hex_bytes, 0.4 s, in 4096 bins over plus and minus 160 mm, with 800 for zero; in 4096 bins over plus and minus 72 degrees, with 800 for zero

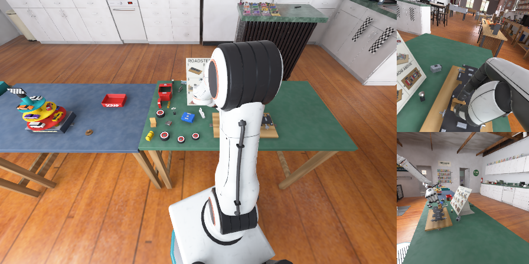R 193 625 638, 16 91 39, 99 -14 -10, 0, tips 21 53 177, 23 82 178, 9 64 89, -15 61 79, -31 60 72. Base. Camera 733, 0 79 61, 100 0 0

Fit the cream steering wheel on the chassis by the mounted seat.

8037FF7F0800800800F337FF7C58007F28337FF8027F68658067DA85580B7CE877800800800
